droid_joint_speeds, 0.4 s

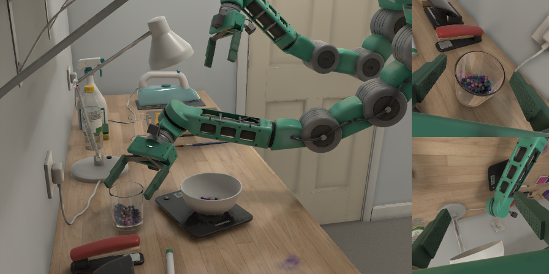R joints -25 36 52 44 151 145 116, 527 127 1231, 7 52 -85, -74 60 31, 104. L joints 10 31 18 50 97 86 46, 654 551 1004, 23 86 -45, 97 -26 1, 104. Torso joints 406. Base. Camera 264 1435 1494, 21 -91 -36, -97 -23 1

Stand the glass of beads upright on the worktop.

[0.00, 0.00, 0.00, 0.00, 0.00, 0.00, 0.00, 0.00, -0.01, -0.43, 0.43, 0.55, -0.06, 0.41, -0.63, 0.00, 0.000, 0.000, 0.000, 0.000]
